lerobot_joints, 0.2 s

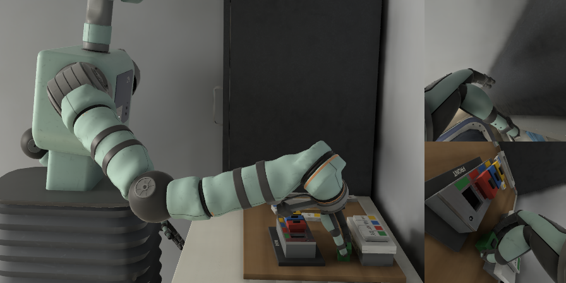R joints 42 44 2 69 108 -104 -56, 586 -368 894, 35 -4 -94, 13 99 1, 29, tips 13 17 104, 18 58 105, 3 59 105. L joints -50 -4 -7 118 23 -26 84, 200 215 673, 63 -58 -52, -28 -79 54, 81, tips 13 10 103, 18 -89 104, 3 -89 105. Torso joints 238. Base. Camera 417 -1433 1301, -7 98 -20, 100 7 0
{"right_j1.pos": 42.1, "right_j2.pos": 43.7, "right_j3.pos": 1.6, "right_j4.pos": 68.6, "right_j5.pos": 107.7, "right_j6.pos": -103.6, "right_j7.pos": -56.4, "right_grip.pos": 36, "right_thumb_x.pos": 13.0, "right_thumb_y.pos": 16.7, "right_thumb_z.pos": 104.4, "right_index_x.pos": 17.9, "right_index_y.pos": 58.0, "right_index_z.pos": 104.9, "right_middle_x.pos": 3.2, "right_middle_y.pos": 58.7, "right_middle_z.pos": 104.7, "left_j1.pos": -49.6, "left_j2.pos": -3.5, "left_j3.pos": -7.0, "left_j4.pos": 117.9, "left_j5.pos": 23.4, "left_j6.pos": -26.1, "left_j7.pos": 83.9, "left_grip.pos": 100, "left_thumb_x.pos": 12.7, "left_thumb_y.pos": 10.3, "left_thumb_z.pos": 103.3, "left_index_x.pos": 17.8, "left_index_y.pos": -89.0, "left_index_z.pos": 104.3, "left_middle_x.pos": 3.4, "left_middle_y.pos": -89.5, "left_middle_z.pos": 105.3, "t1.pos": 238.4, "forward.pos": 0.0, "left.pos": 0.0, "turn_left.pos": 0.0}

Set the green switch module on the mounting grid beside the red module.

{"right_j1.pos": 42.2, "right_j2.pos": 43.8, "right_j3.pos": 1.6, "right_j4.pos": 68.6, "right_j5.pos": 107.8, "right_j6.pos": -103.6, "right_j7.pos": -56.4, "right_grip.pos": 17, "right_thumb_x.pos": 14.8, "right_thumb_y.pos": 40.8, "right_thumb_z.pos": 97.6, "right_index_x.pos": 16.6, "right_index_y.pos": 43.4, "right_index_z.pos": 100.5, "right_middle_x.pos": 3.3, "right_middle_y.pos": 50.9, "right_middle_z.pos": 102.5, "left_j1.pos": -49.6, "left_j2.pos": -3.5, "left_j3.pos": -7.0, "left_j4.pos": 117.9, "left_j5.pos": 23.4, "left_j6.pos": -26.1, "left_j7.pos": 83.9, "left_grip.pos": 100, "left_thumb_x.pos": 12.7, "left_thumb_y.pos": 10.2, "left_thumb_z.pos": 103.3, "left_index_x.pos": 17.8, "left_index_y.pos": -89.0, "left_index_z.pos": 104.3, "left_middle_x.pos": 3.4, "left_middle_y.pos": -89.4, "left_middle_z.pos": 105.3, "t1.pos": 238.4, "forward.pos": -0.1, "left.pos": -0.1, "turn_left.pos": 0.0}
